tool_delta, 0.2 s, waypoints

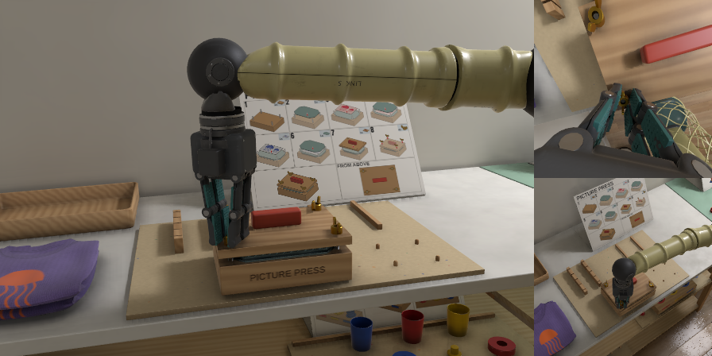R -67 267 709, 0 100 0, 92 0 -38, 17. Base. Camera 376, -1 26 97, 100 4 0

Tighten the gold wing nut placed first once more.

R500500500500500501532 B500500500
